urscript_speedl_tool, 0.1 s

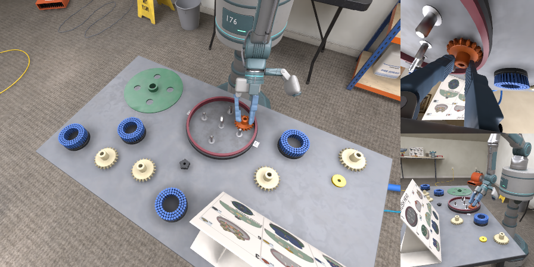R 146 644 434, -8 76 -64, 99 0 -12, 26. Base. Camera 694, -4 86 51, 100 5 0

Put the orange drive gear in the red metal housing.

speedl(in_tool([-0.035, 0.004, -0.038, 0.00, 0.00, 0.00]), a=5)
rq_move(255)
set_base([0.000, 0.000, 0.00])
